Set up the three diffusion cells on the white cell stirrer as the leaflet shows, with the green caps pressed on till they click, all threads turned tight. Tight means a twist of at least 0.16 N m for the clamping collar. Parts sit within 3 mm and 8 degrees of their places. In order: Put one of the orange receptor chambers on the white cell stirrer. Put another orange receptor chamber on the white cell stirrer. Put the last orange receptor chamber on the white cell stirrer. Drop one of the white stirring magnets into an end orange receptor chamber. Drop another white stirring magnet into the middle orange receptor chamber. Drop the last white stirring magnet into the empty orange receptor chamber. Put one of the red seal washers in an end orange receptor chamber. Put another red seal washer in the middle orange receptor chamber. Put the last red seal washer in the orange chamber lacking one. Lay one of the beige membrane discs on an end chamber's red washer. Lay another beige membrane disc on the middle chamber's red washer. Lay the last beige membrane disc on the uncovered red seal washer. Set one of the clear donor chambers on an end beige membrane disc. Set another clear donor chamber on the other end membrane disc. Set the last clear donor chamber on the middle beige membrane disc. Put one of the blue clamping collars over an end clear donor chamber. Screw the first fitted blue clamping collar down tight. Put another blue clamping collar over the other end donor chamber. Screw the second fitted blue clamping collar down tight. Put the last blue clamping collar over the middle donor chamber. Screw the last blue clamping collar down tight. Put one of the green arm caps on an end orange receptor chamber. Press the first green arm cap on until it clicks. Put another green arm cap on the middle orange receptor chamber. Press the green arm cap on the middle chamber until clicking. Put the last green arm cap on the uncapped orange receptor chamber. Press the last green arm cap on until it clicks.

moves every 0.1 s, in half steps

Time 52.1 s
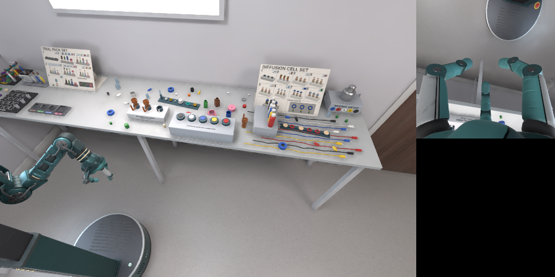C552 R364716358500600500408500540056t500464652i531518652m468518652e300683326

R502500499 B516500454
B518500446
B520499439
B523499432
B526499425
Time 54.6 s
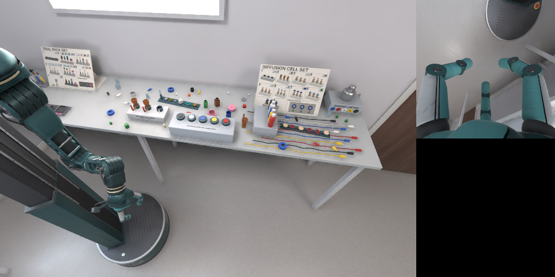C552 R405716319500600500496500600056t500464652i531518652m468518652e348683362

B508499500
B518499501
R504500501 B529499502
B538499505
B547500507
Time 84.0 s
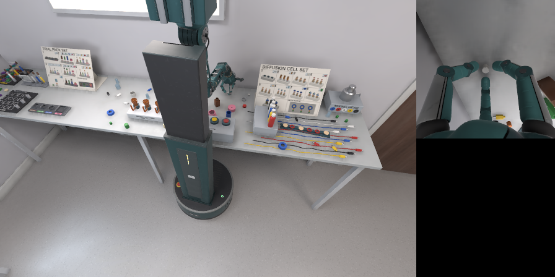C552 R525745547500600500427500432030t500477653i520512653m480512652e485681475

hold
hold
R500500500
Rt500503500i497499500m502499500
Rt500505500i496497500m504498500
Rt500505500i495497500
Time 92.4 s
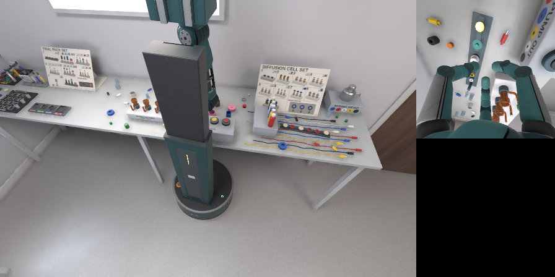C552 R449713506496599516438510422028t500477652i519511652m481511653e491682448

R585504524516564506500
R585504524514566504500
R583506522514566504500
R585506524514566504500
R587506526512564504500
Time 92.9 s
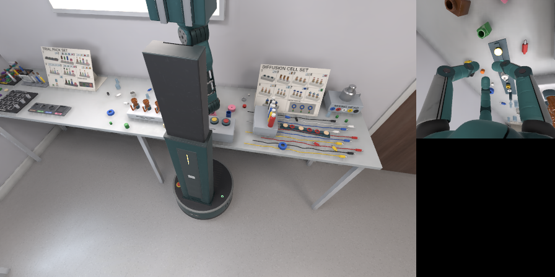C552 R472714513503596529405512471028t500477652i519511652m481511653e490680440

R591504526510566504500
R595504529508566504500
R599506531508566506500
R605506535510566506500
R615506537510566504500
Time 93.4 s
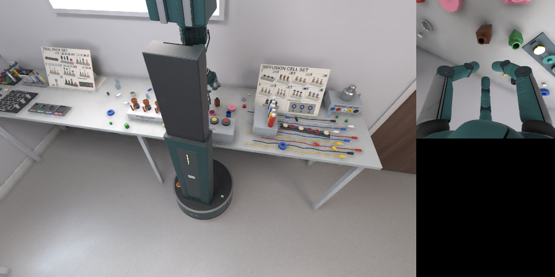C552 R497715520516594531405506530028t500477652i519511652m481511653e478682445

R621506537510564504500
R625506539512560506500
R627506539512558506500
R627506539512554506500
R625506539512550506500
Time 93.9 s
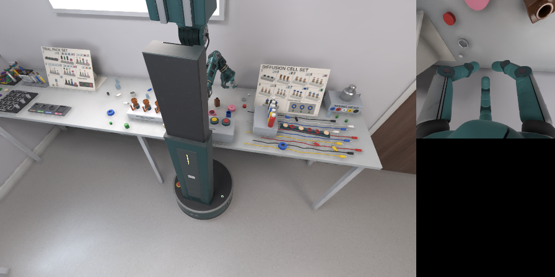C552 R530717529526592529433495575028t500477652i519511652m481511653e480683467

R621506539508544508500
R613506537502540512500
R595512533492532518500
R575520526483522522500
R550526517481512522500
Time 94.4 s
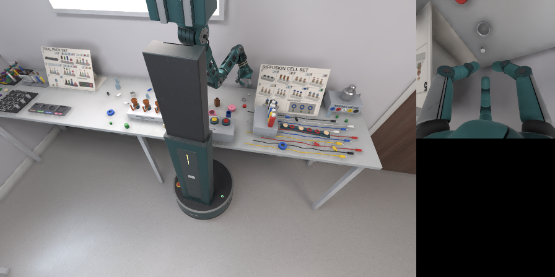C552 R557720537522596518462491592028t500477652i519511652m481511653e499674490

R528530509486506516500
R510522502492502508500
R502508500
hold
R500498500500500500500
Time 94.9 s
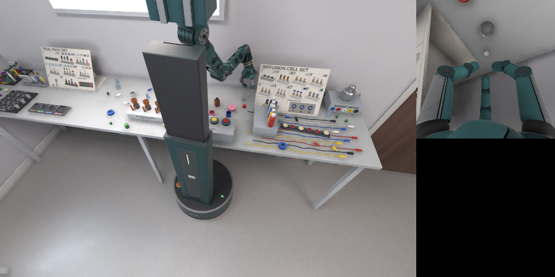C552 R560725538515598511465495594028t500477652i519511652m480511653e506669496

R500500500
R500504502
R504520502500500504500
R506534504498500508500
R508544504
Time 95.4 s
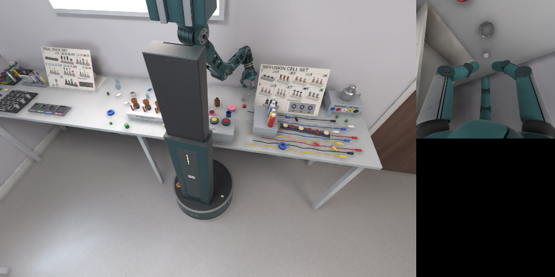C552 R561728539512599510465495594028t500477652i519511652m480511653e507668497

R504548504
R502542502
R498532500
R498516500
hold
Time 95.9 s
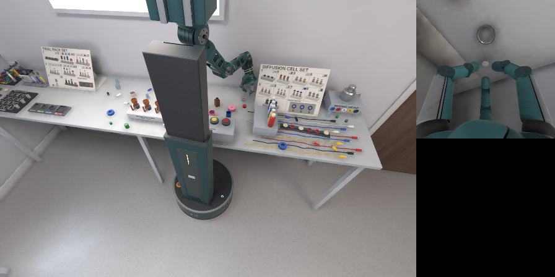C552 R561738539511599510465495594028t500477652i519511652m481511653e509666499

hold
R502500500
hold
hold
R502518502502498500500
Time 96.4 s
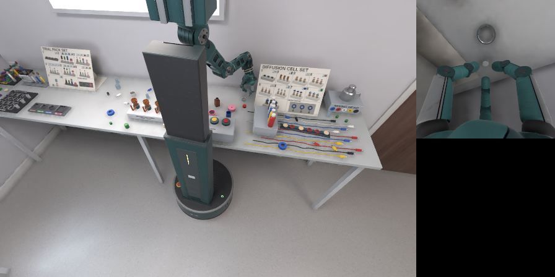C552 R562738539511599510465495594028t500477652i519511652m480511653e509666499

R506536502
R506542502
R506534504
R502520502
hold
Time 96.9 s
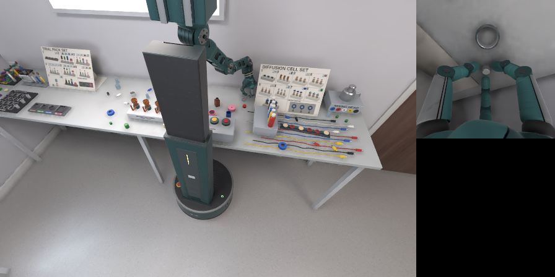C552 R563746540511599511464494593028t500477652i519511652m481511653e512662502

hold
hold
Rt500504500i496498500m505497500
hold
Rt500504500i496498500
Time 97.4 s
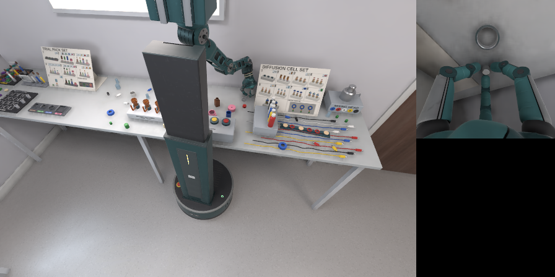C552 R563746540511599511464494593021t500481652i516509652m484509653e512662502

Rt500504500i496498500m505497499
Rt500504500i496498500m505497499
Rt500504500i496498500m504497500
Rt500504500i496498500m504498500
Rt500501500i498499499m502499499
Rt500504498i494496496m506497496
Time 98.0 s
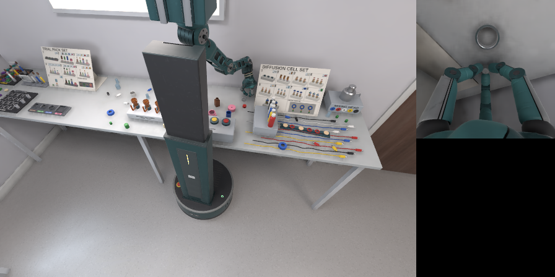C552 R563746540511599511464494593012t500485653i513507653m489507653e512662502

Rt500507496i490494494m510494494
Rt500508496i489494494m510494494
hold
hold
R500470502502500498500
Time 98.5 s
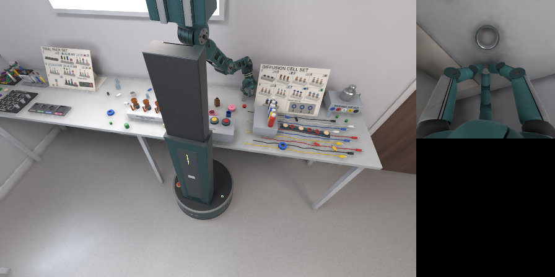C552 R563746540511599511464494593010t500486652i512507652m490506652e512662502

R500440502504500496500
R498416498508500490500
R494406496512498486500
R470404491510486484500
R444408486506474482500
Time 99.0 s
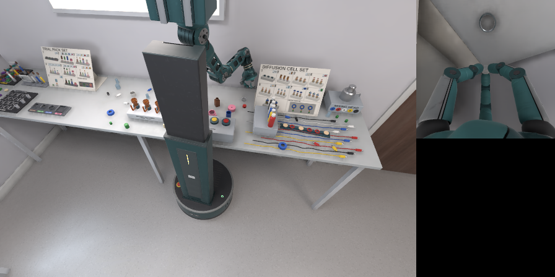C552 R561725540520596519460490591010t500486652i512507652m490506652e503672492

R415430478500462484500
R389456473494454488500
R373476469490448492500
R369484466488444494500
R371488466486442496500
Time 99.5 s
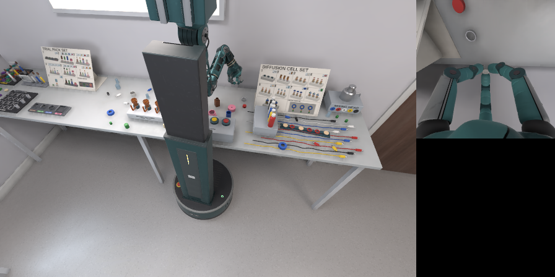C552 R533714533521595523427499568010t500486652i512507652m490506652e484681475

R371488468486438496500
R373488469486436496500
R375488469488434496500
R381490471488432498500
R387490473486432500500
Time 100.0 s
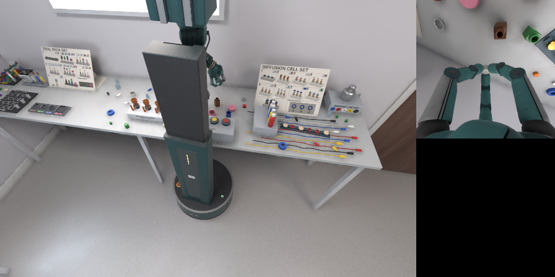C552 R501710525513597522402509518010t500486652i512507652m490506652e477683456

R395490475486432500500
R399490477486432500500
R403492477488432500500
R407492477488432500500
R409492478488432500500
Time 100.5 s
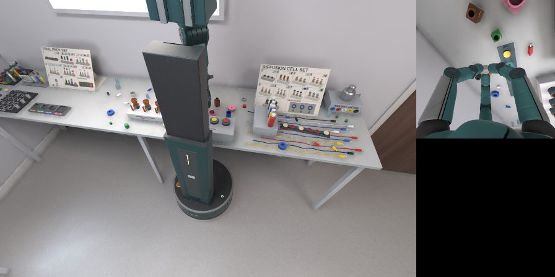C552 R475708519503599515409509459010t500486652i512507652m490506652e481683449

R409490480488430502500
R409492480488430502500
R408492482488432500500
R406490481488432500500
R407490479486432500500
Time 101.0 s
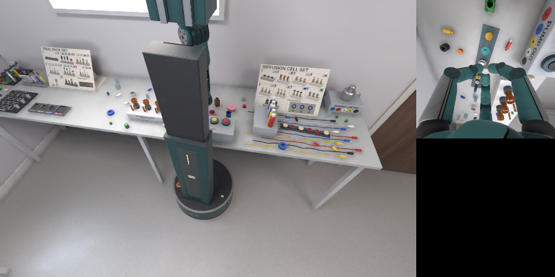C552 R452705514498600505449503414010t500486652i512507652m490506652e481683454

R403490477488432502500
R401490477488434502500
R395490477490434502500
R391488475492432504500
R383488473494432506500
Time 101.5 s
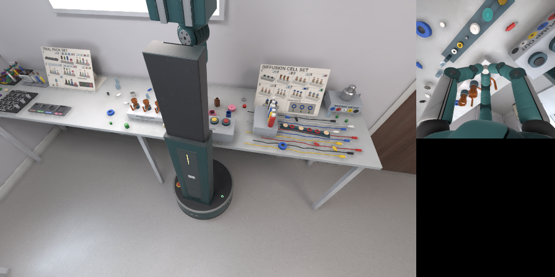C552 R425702507499600494507495400010t500486652i512507652m490506652e471683462

R379488473496432508500
R377488471496436510500
R379488471498440510500
R391494475498450510500
R407502479498460510500
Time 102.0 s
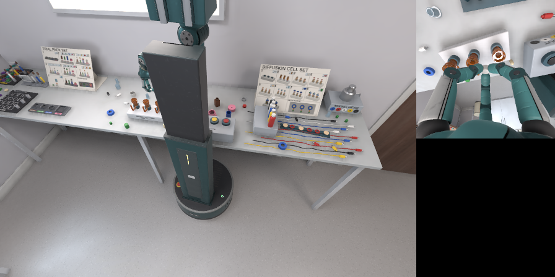C552 R395700500497600491558494419010t500486652i512507652m490506652e455680468

R432516484498474506500
R458528491500486504500
R480526495
hold
R500502500
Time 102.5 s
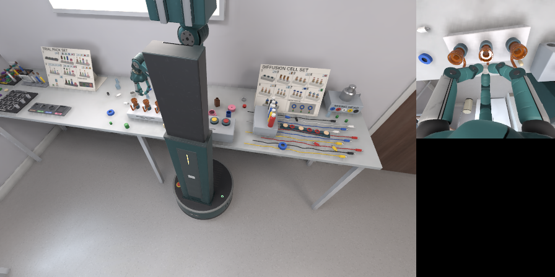C552 R384704498495599489568495427010t500486652i512507652m490506652e452679469

hold
hold
R500512500
R500532498
R500544496
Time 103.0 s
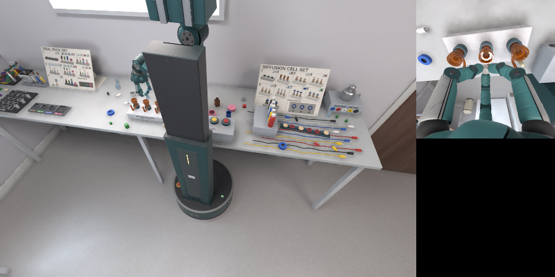C552 R384707498495599489568495427010t500486652i512507652m490506652e453679468

R500542498
R500534500
R500526500
R500516500
hold
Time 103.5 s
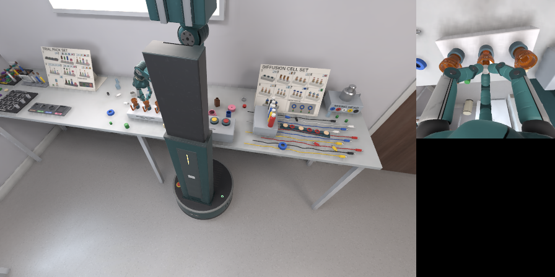C552 R384715497495599489568495427010t500486652i512507652m490506652e456680467

hold
hold
Rt500505497i493496496m506496496
Rt500502499i498499499m502499499
Rt500499500i501500500m499500500
Rt500499500i501501500m499501500
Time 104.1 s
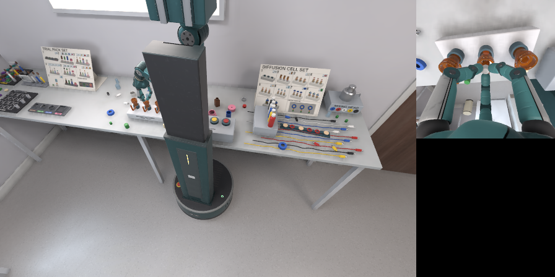C552 R384716497495599489568496427013t500485652i513508652m488507652e456680467

Rt500498500i501501500m498501500
Rt500498500i502501500m498501500
Rt500497500i502501500m498501500
Ri502501500m497502500
hold
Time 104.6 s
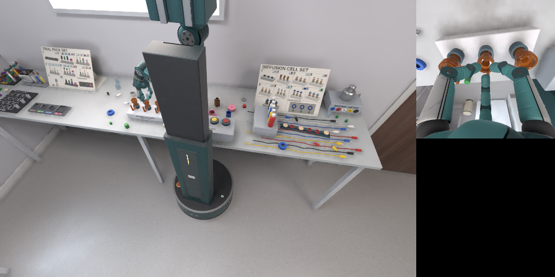C552 R384716497495599489568496427019t500481652i516509652m485509652e456680467

Ri501501500
hold
Rm499501500
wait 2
R512482514500504500500t500496500i503502500m497502500
R523468531500512498500t500495500i504502500m496502500
R537474547500524498500
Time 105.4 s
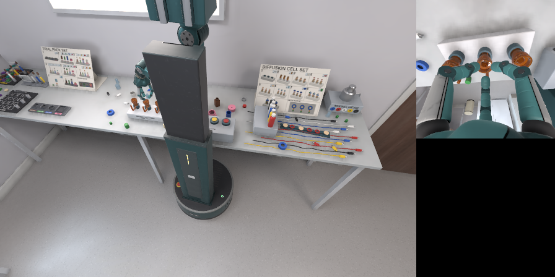C552 R387712500495599490565495424027t500478652i519511652m481511652e456680468

R545492555500532496500
R550504561502536494500
R552508563502538494500
R552512563502538494500
R552514563502538494500
